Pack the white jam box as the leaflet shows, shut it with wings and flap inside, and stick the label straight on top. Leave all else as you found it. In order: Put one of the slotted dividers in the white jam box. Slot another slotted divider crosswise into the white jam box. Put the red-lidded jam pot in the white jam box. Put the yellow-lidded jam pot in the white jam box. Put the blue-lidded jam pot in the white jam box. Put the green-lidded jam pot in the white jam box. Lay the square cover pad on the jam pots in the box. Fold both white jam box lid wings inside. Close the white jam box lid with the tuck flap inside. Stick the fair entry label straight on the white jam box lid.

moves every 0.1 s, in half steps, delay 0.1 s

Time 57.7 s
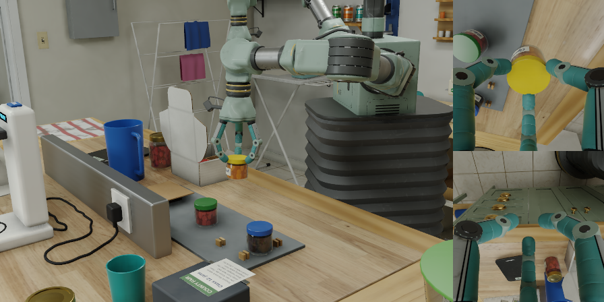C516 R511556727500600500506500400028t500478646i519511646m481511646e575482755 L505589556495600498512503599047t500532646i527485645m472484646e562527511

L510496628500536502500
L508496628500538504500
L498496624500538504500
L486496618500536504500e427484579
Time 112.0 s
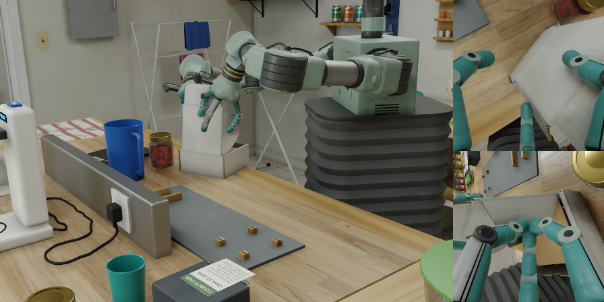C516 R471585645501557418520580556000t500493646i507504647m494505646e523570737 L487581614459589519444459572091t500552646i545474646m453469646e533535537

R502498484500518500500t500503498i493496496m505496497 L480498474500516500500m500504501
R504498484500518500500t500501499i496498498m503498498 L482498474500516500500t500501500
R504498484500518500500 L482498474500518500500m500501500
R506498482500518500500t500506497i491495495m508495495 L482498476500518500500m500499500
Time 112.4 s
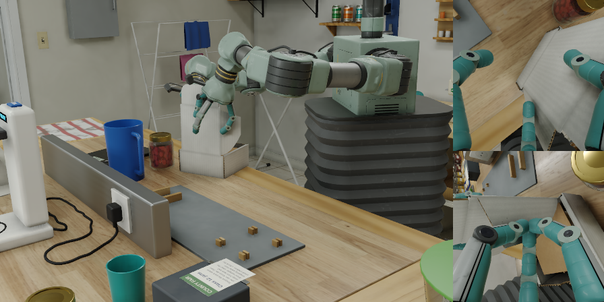C516 R470585642492557419526580554000t500493646i507504647m494504646e524571738 L483582610462589523452459578092t500554646i547473646m453474647e535537533

R504498480500518500500t500510495i486492491m513492492 L482496476500518502500m500499500
R504498480500518500500t500511495i485491491m514491492 L480498476500518500500
R506498480500518500500 L480498476500518500500
R506498480500518500500 L480498476500520500500
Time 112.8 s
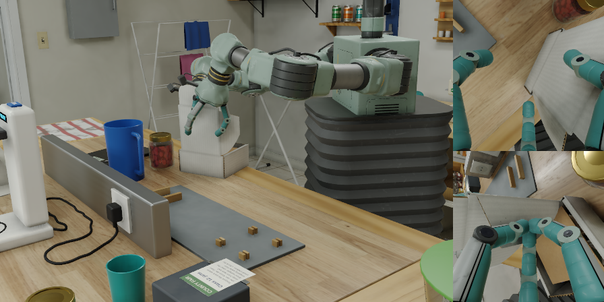C516 R470585640482558420533580550000t500494645i506503646m495504646e524572738 L479581606464589527461459583092t500554646i547473646m453473647e537538530

R506498480500520500500m514491491 L480498476500520502500
R506498480500520500500t500511494i485492490 L480498476500520500500
R506496482500518500500i484492490m514491491 L482498478500518500500
R506496486500512500500 L488496486
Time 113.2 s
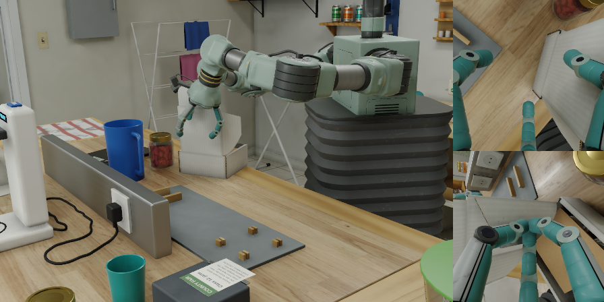C516 R471585636473558423539580546000t500494646i507503647m495504646e524573737 L475582601468589532472459587092t500554646i547473646m453473647e538539529

hold
hold
hold
Rt500505498i492496496m506495496
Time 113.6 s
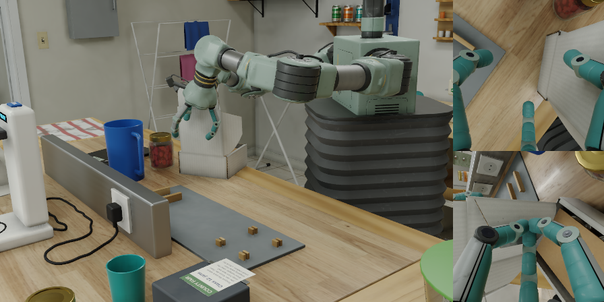C516 R471585635469558425541580544000t500494646i507503647m495504646e523574737 L473581600470589533476459588092t500554646i547473646m453473647e538539529

Rt500503499i495497497m503496498
R502498498
R500498498
hold
hold
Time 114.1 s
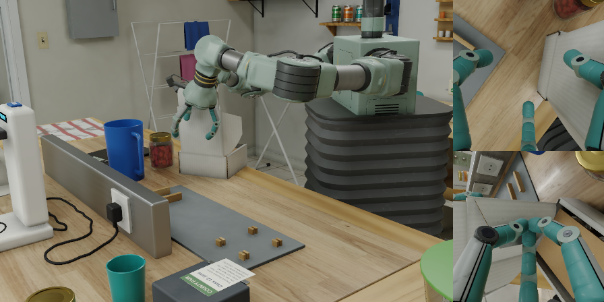C516 R471585634469558424541580544000t500493647i507503647m495504647e523574736 L473581600470589533476459588092t500554646i547473646m453473647e538539529

hold
R520502520m503497497 L500498484
R539506541t500503498 L498496468500496502500
R553510557 L499494456498488504500
R555510559i495497497 L503488458498478506500
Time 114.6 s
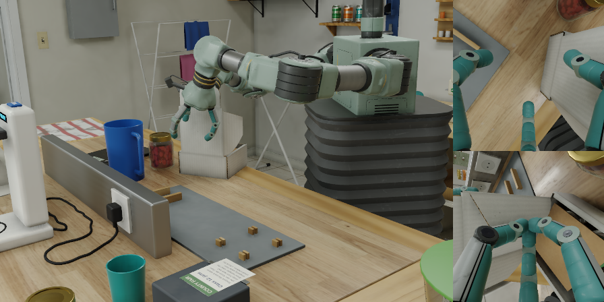C516 R474587639469558425541580544000t500493647i507503647m494504646e525574740 L472582596469589533475459588092t500554646i547473646m453473647e540539527

R555512557500496500500 L505486460496470508500
R557514553500492500500m504497498 L505484460496464510500
R561520545502482498500 L505484460496460510500
R568526535504472496500 L505484462496460510500
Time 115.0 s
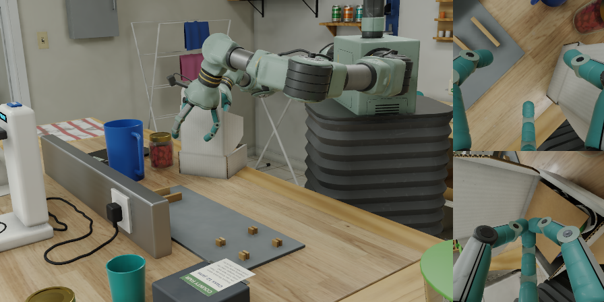C516 R485589649471558424540580545000t500492646i507503647m494504646e534576751 L472579588459588524461459583092t500554646i547473646m453473647e544538523

R574530525506462494500 L507484462496460510500
R576532519508458494500 L507484462496460512500
R574536517508460494500 L507484462496460512500
R570540515506464496500 L505484462496460510500
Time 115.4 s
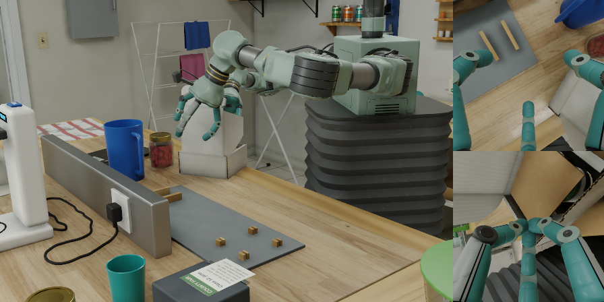C516 R498595653490561422531577556000t500492646i507503647m494504647e540576757 L473577581449585510444458571092t500554646i547473646m453473647e547536521

R560548513504474496500 L505484462496460510500
R548556511502482498500 L504484464496462510500
R536560508 L504488476496474508500
R528556504
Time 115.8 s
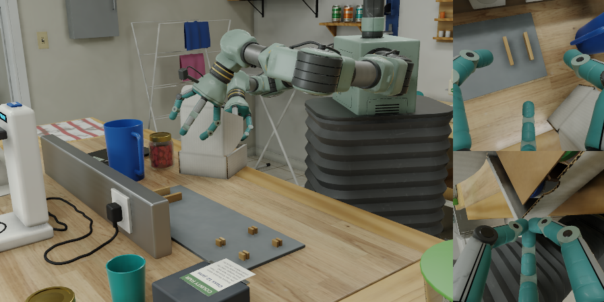C516 R508605656503563423523575562000t500492646i507503647m494504647e543578760 L473574573443582495431455557092t500554646i547473646m453473647e548534520

R516542494
R506526486
R498512476
R496504472502502500500
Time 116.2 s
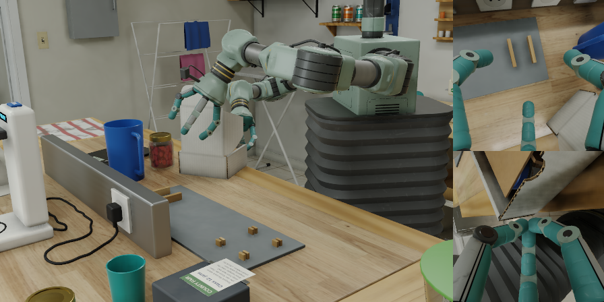C516 R511612655504563423522575562000t500492646i507503647m494504647e546582760 L473574573442581493430455555092t500554646i547473646m453473647e548533520

R498498468500506500500
R504496466500508500500
R508496466500510500500
R508498464500512500500
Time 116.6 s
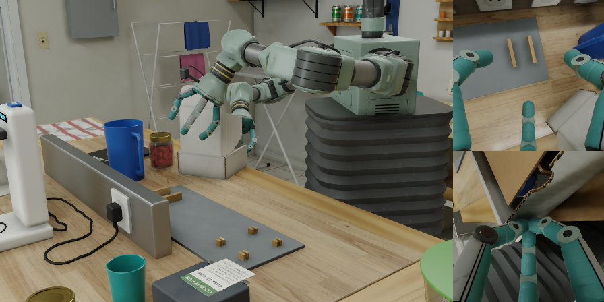C516 R510613649502563423525575562000t500493646i507503647m494504647e543584756 L473574573442581493430455555092t500554646i547473646m453473647e548533520

R509498462500512500500
R509498462500512500500
R509496462500512500500
R506498464498514500500
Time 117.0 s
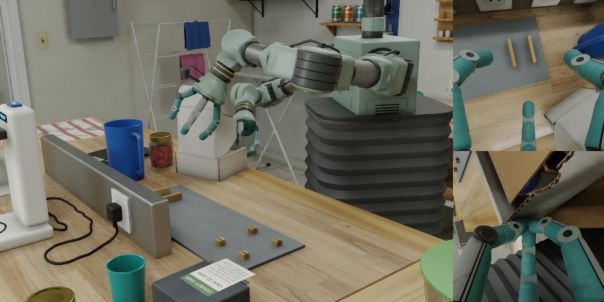C516 R511613642496564423529575560000t500493646i507503647m494504647e541587752 L473574573442581493430455555092t500554646i547473646m453473647e548533520

R506498464498512500500
R504498464500512500500
R503496462500512500500
R501498462500512498500
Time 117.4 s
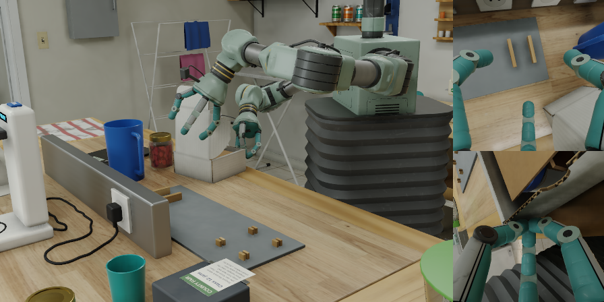C516 R512613636490563423534575557000t500493646i507503647m494504647e539590747 L473574573442581493430455555092t500554646i547473646m453473647e548533520

R501498462500512498500
R500498464500512500500
R498498464498514500500i495498497
R496498464498514500500
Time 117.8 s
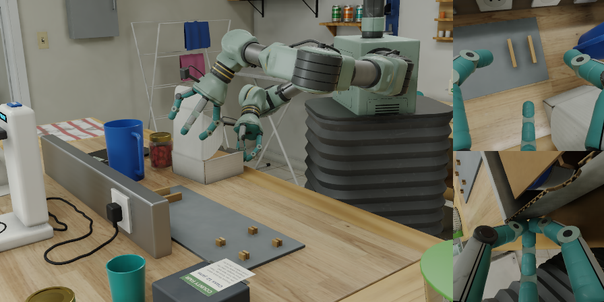C516 R511613629485563424539575554000t500493646i507503647m494504647e536593741 L473574573442581493430455555092t500554646i547473646m453473647e548533520

R494498464500512500500
R494496466500512500500
R496496478
R500498490
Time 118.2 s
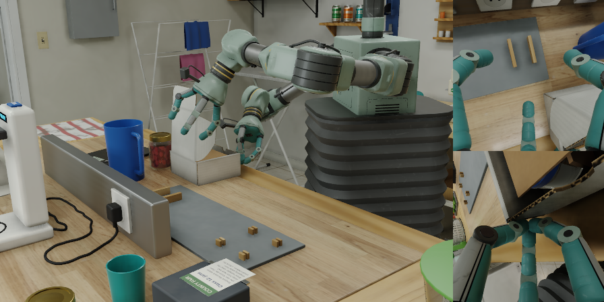C516 R510612623479563425543575550000t500493646i507504647m494504647e534596734 L473574573442581493430455555092t500554646i547473646m453473647e548533520

hold
Rt500504498i493496496m506495496
Rt500502498i495497497m504497497
hold
Rm504497498
hold
R502498502
Rt500503499
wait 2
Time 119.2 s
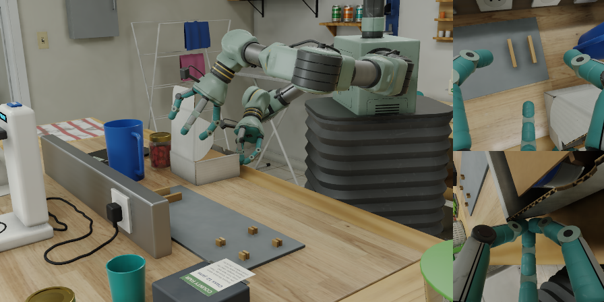C516 R510613622478563425544575550000t500492646i507503647m494504646e533597732 L473574573442581493430455555092t500554646i547473646m453473647e548533520

R506482514
R508464528500498502500
R497444542
R481436550498496502500
R459430555498494502500
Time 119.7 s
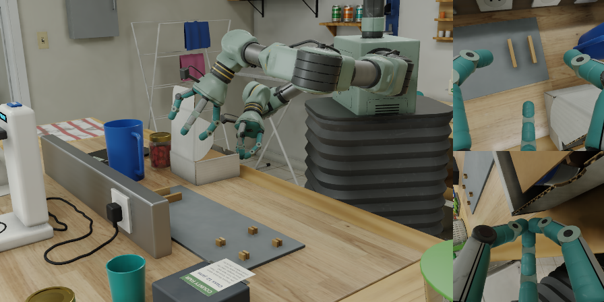C516 R510608626478563425543575550000t500492646i507503647m494504646e533593736 L473574572442581493430455555092t500554646i547473646m453473647e548533520

R441428561498492504500
R425434563498492504500
R417442563496492504500 L504498504
R409452561496490504500 L504496510
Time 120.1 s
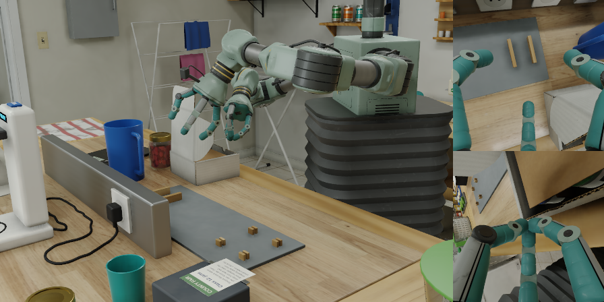C516 R500596636480561424539576551000t500492646i507503647m494504646e532583744 L473574573442581493430455555092t500554646i547473646m453473647e548533520

R405458561496490504500 L504496516
R401464559496490504500 L504494520
R403466555496492504500 L504494520
R405468541498492506500 L506492522500500498500
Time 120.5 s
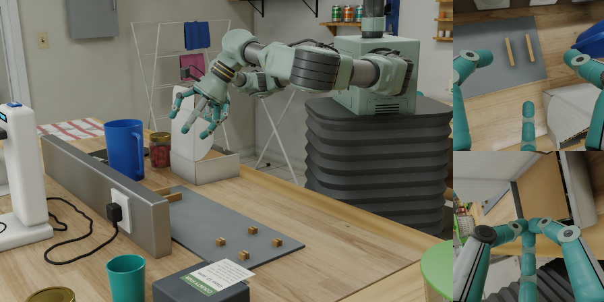C516 R483588647484559421535578552000t500492646i507503647m494504646e532576748 L473574575442581493430455555092t500554646i547473646m453473647e547532521

R412470525498494504500 L506494522
R418474501 L506494522
R424476485500498502500 L504494520500498500500
R428478469 L504494522
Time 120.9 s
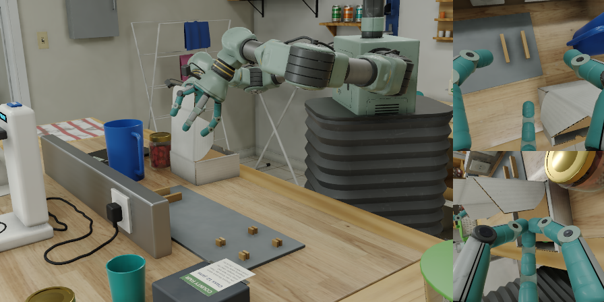C516 R466583653486557419531580551000t500492646i507503647m494504646e526570743 L474573579443582493429456555092t500554646i547473646m453473647e544531524

R434480465 L506494522
R458486473m505497498
R482492486 L504496506
hold
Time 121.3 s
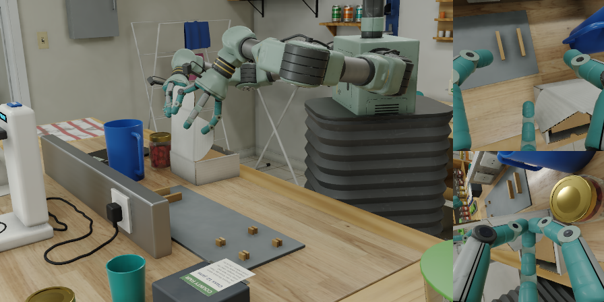C516 R454580647487557419530580552000t500492646i507503647m494504647e519565732 L474573582443582492429456555092t500554646i547473646m453473647e542530526

hold
hold
R512498496 L508498512
R520500490 L514500522
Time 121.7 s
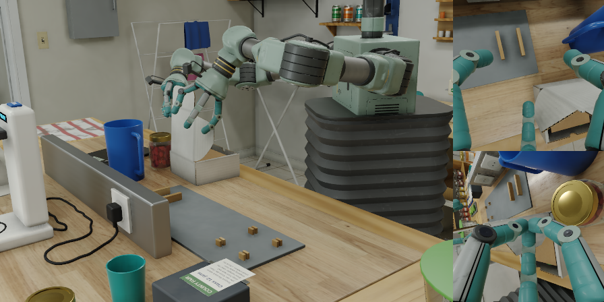C516 R453580647486558419530580552000t500492646i507503647m494504647e519565732 L474572583443582492429456555092t500554646i547473646m453473647e542530526

R526500488 L518502532502502498500
R526500490 L516502532502506496500
R524500494 L514504532504512494500
R520502496 L512506532504516492500
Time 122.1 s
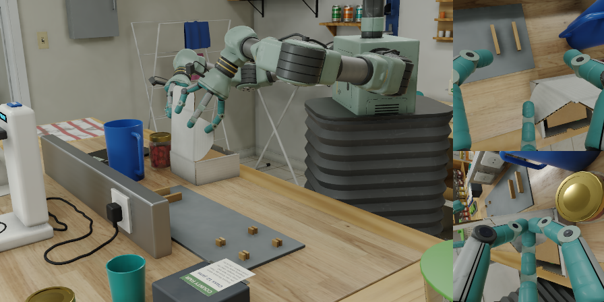C516 R457580645486558419530580552000t500492646i507503647m494504647e520566733 L476573587444582493429456555092t500554646i547473646m453473647e540530528

R518502498 L512506532504520490500
R520502498 L510506532506520490500
R520502498 L508506532506520490500
R520502498t500504499 L506508532506520490500
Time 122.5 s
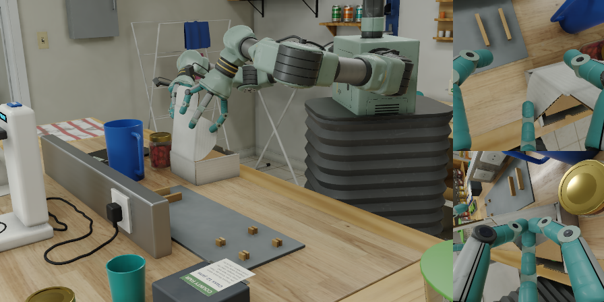C516 R460581645486558419530580552000t500492646i507503647m494504647e521568735 L478575593448586502434459562092t500554646i547473646m454472647e539531529

R520502498 L504508532506522492500m499501499
R520504496 L502510532508524492500
R520504496m504497497 L502510534508524492500
R520504494 L502510534506524492500m498502500
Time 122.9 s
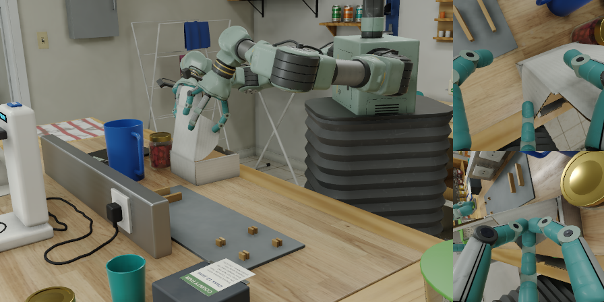C516 R463582644486557419530580552000t500492647i507503647m494504647e522569736 L479577599454588512440460569092t500554646i547473646m454472646e538534530

R518506496 L500510532506522494500
R518506496 L500510530506520496500
R516506496 L500510530506518498500m497503501
R514506496 L500510528504516498500m496503501
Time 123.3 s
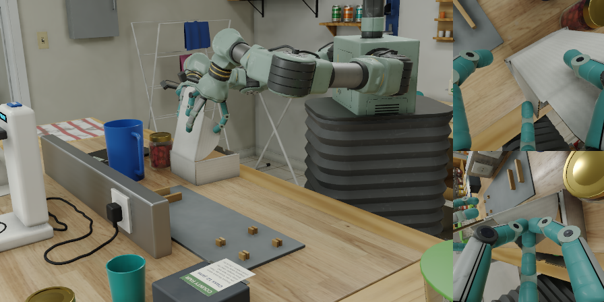C516 R466583643486558419530580552000t500493647i507503647m494504647e523570737 L478579605461589521449459576091t500554646i547473646m455472646e536537532

R510504498
Rt500505497i493496496m507496496 L502502508500504500500
Rt500509495i487493493m512493493 L502498502m498503500
R504498500t500511494i485492491m514491491
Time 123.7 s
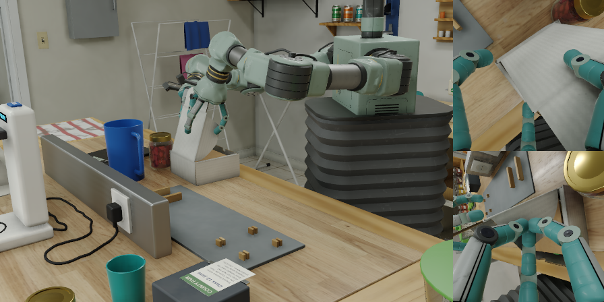C516 R467585643486557419530580552000t500493646i507503647m494504647e524571738 L478581609463590525454459579093t500554646i547473646m452472647e535538533

Rt500510495i487493492m512492492 Lm499503500
R504498500i487493492m512492492 L502500502
R508504504t500510495i486492492m513492492 L508504508500502502500m499503500
R512512508500498500500t500511495 L512512512498504502500
R516516510i485492491 L516516514498506502500m500503500
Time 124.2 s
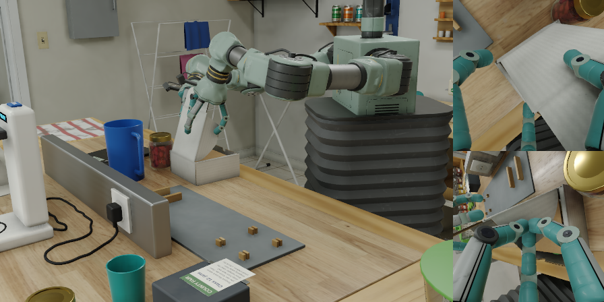C516 R468585643486557419530580552000t500494646i506503647m495504646e524572738 L478581609463589525455459579092t500554646i547473646m452473647e535539534

R516518510t500509496i487493493m511493493 L516518514496508502500
R514518508t500506497i491496495m507495496 L514520514
R514520506t500505497i492496495 L512522512498506502500
R512520506 L510522510498504502500
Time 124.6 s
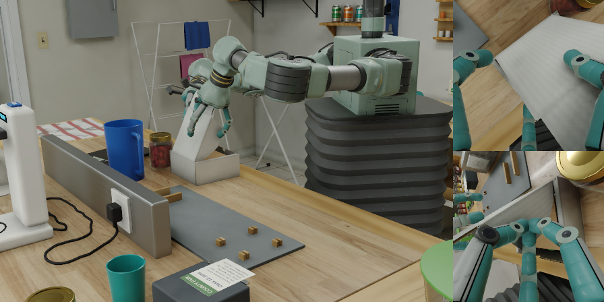C516 R470588645487557419530580552000t500494647i506503647m495504647e526574741 L481584611463589525459460582092t500554646i547473646m452473647e534540534

R512520506t500506497e508522500 L510522508498504502500
R510520504i491495495 L510520506498504502500m501502500
R510520504m508494495 L508520506t500500501
Rt500508496i489494494m509494494 L506514504m502501500
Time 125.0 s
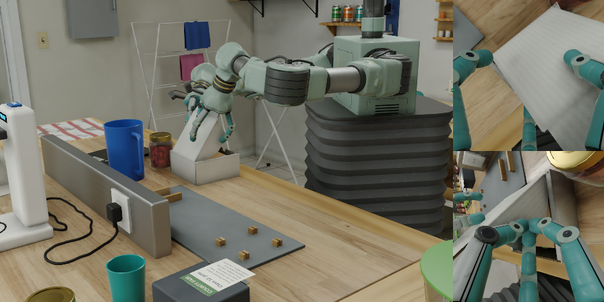C516 R472593646487558419530580552000t500493647i507504647m494504647e528577742 L482589613463589525462460583092t500554646i547473646m452474647e534542535

Rt500506498i492496496m507495496
Rt500506497i491495495m508494495
Rm507495496 Lt500499500m502501500
hold
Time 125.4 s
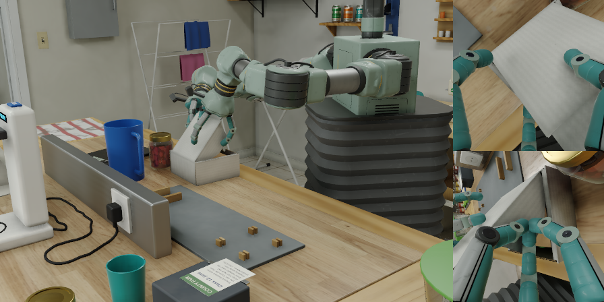C516 R472594646487558419530580552000t500493647i507504647m494504647e528578742 L483591613463589526462460584093t500555647i547473646m452473646e534543535

Lm502501500
Lm503501500
Rt500507497i490495495m509494495 Lt500499499
R502498498t500508496i489494493m510493494
Rt500507497i490495495m509494495
Rt500506497i492495495m507495495 Lt500498500
Lm502503500
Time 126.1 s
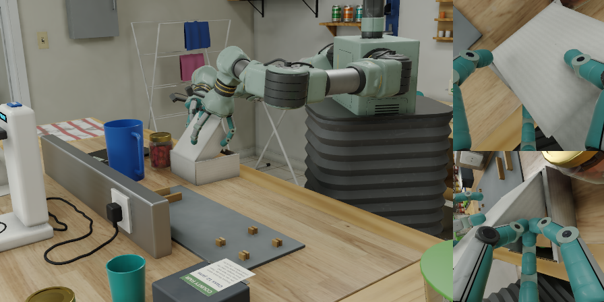C516 R472594646487557419530580552000t500494647i507504647m494504647e528578742 L483591613463589525462461584092t500554646i547473646m453472646e534544535

Ri491495495m508494495
hold
R500488506 L506502496502494504500t500505500i505497500m496499501
R492472518t500507496i490495494 L516512486504482508500t500506500m495499501
R486450522t500506497i491495495m507495496 L524516480506474512500t500507500m494499501
R484432516t500507496i490494494m509494494 L528514482508470514500m496499500
R486416502t500508496i489494494m510493494 L526508490508472514500
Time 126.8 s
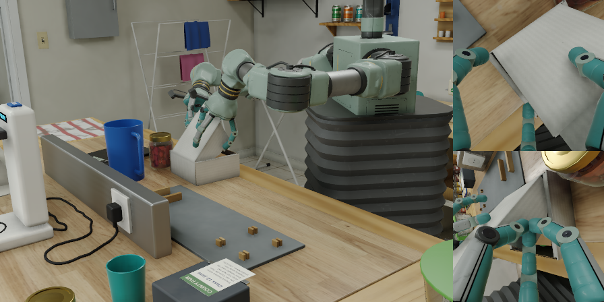C516 R471591648487557419530580552000t500494647i507504647m494504647e528576743 L484592611457587524457457579103t500561646i551470647m449471647e535545532

R488404488t500509495i487493492m512492492 L524504496506476514500
R496404476t500510495i486492492m513491492 L520502500504480514500m500500499
R510412468t500511494i485491490m514491491 L516500504504484512500t500498500m501500499
R531430458t500509495i487493492m511492492 L510500508502488508500t500497501
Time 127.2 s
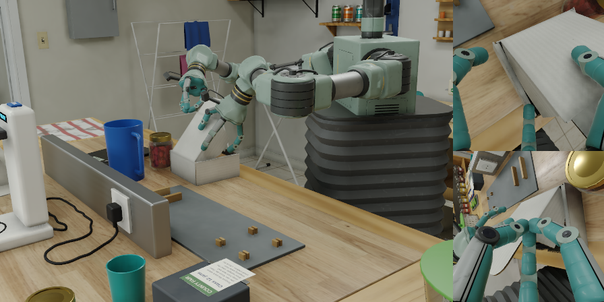C516 R468575647487557419530580552000t500494647i506503647m495504647e523566740 L488594610446582520449450570106t500563646i552470646m447470647e537548530

R553448447t500504498i494497497m505496497 L502498512502494504500
R567466439t500503498i494498497m504497497 L498498514t500497501
R569478441 L494498514t500498500
R563490455i494498497 L496498512
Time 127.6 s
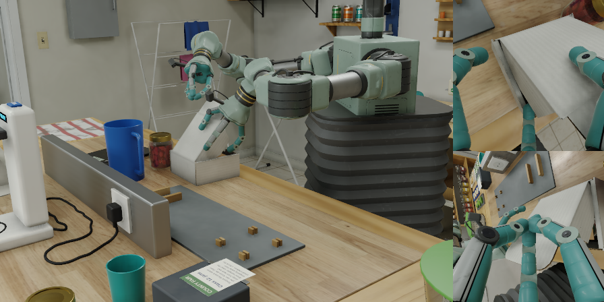C516 R475565638487558419530580552000t500493647i507503648m494504647e520561737 L488594611442580518447447566103t500560647i552470646m448471646e535549532

R552502479
R542516503
R538522517 L502498504
R536526520
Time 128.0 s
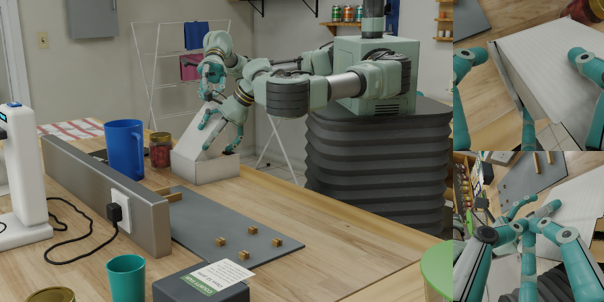C516 R485565633486558419530580552000t500493647i507504648m494504647e521563737 L487594613442580518447446566103t500559647i552470646m448471646e534549533

R534526520
R530530518 Lt500501499
R528532516
R526536514 Lt500501500
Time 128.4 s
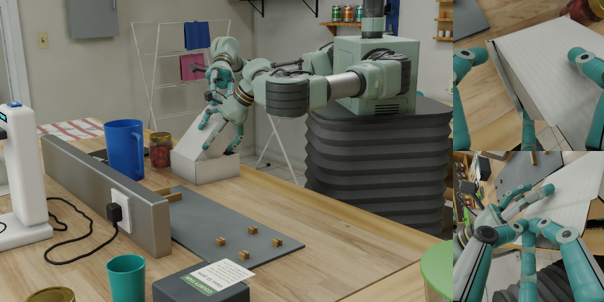C516 R491570636486557419530580552000t500493647i507504648m494504647e524567742 L487594613442580518447447566103t500559647i552470646m448471646e534549534

R524538512i495498497
R518542510
R514544506t500504498 Lm502501501
R506544502 Lm503502501
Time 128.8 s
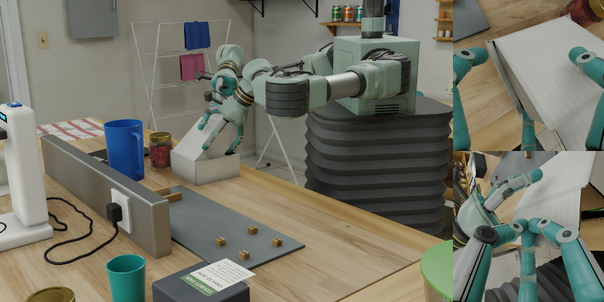C516 R494577639487557419530580552000t500492647i507503647m494503647e528571745 L487594613442580518447447566105t500560647i552470646m446469646e534549534

R498546496t500504498 Lm504502501
R494542494 L504498496m505503501
R492538492t500504498 L510500494
R494530494 L516504488500500498500m506504500
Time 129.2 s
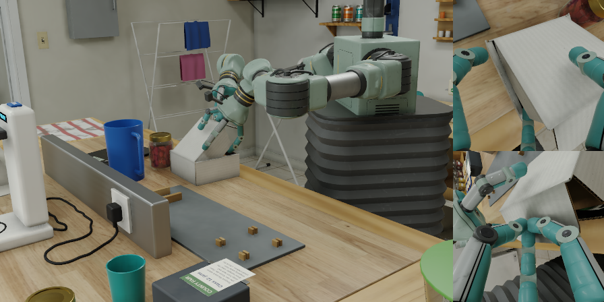C516 R494584639487557419529580552000t500492647i507502647m494503647e530576746 L488594613442579518447447566106t500560647i552470646m446468647e534549534

R496522494i496500498 L524506486500500496500
R496520496t500503498i496501498 L526506486498504488500
R496522496 L522504490494508478500
R496526496t500503498 L516500494492510470500m499500500
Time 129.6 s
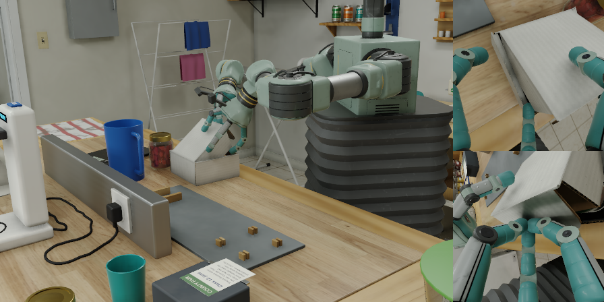C516 R494589638487557419530580552000t500492647i506503646m494504647e531578745 L491596611444581518446448567102t500560647i552470646m450471647e536549532

R498528496m504498497 L512498498492510466500m498499500
R502530498 L510498502492510468500m497498500
R504530500t500505498i494498497m507496496 L510500504494508472500
R508530502t500509495i489494493m512493493 L512502504494506476500
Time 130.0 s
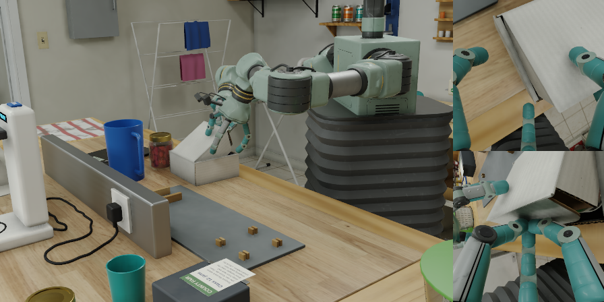C516 R493594638487557419530580552000t500492646i506504646m493504646e532581745 L494596611462591517442462572103t500560647i552470646m449471647e535546533

R510528504t500511494i486492491m515491491 L512506504496504480500
R510526504 L512508504496504484500
R510524504t500511495 L510512504498504488500
R508518502t500510496i488493493m512493493 L510514504498502492500
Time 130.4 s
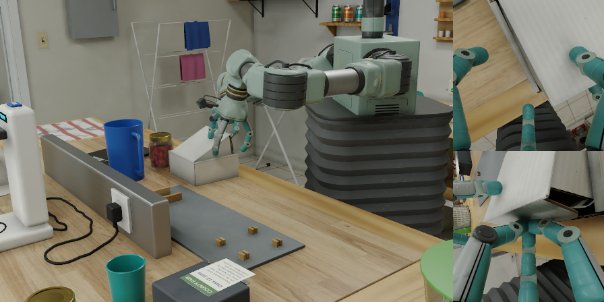C516 R495599639487557419530580552000t500493646i506503646m494503646e534584747 L495597611475596515440472575104t500561647i552470646m448470647e533544536

R506510502t500506498i492496496m508495496 Lt500498500
R502504502t500508497i490494495m510494495
Rt500509496i488493494m512493493 Lt500496501
Rt500510495i487492492m513492492
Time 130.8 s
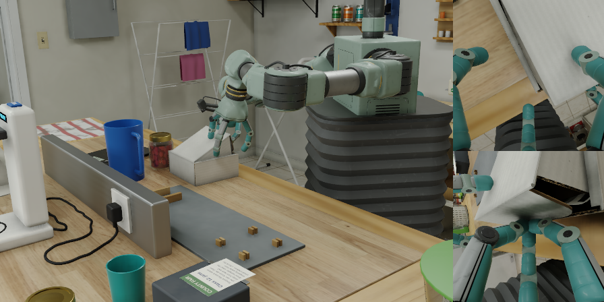C516 R496602639487558419530580552000t500493647i506504647m494504647e535585747 L496597611476596516439472574105t500563646i552470646m448470647e533545536

Rt500511494i485491491m515491491 Lt500495501
Ri485491490m515491490 L506510504t500495501
R498496500t500512494 L504508502t500494501
Rm515491490 L502504502
L502502500t500494501
